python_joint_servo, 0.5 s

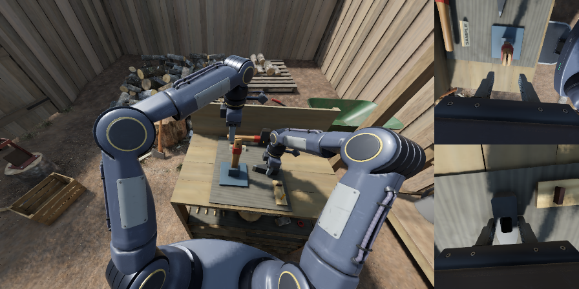R joints 0 40 4 90 -28 55 -70, 519 -205 38, 0 0 -100, -100 0 0, 42. L joints -25 38 20 60 -27 98 -46, 478 -1 298, 0 1 -100, -100 -3 0, 45. Torso joints 508. Base. Camera 54 8 664, 70 8 -71, 11 -99 0
right.servo_j([0.004, 0.695, 0.066, 1.568, -0.486, 0.954, -1.228])
right.gripper.move(0.042)
left.servo_j([-0.445, 0.663, 0.353, 1.042, -0.477, 1.710, -0.801])
left.gripper.move(0.045)
torso.move(0.508)
base.move(0.000, 0.000, 0.000)

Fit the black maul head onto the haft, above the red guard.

right.servo_j([0.005, 0.695, 0.067, 1.567, -0.485, 0.956, -1.229])
right.gripper.move(0.000)
left.servo_j([-0.254, 0.463, 0.336, 1.175, -0.451, 1.716, -0.996])
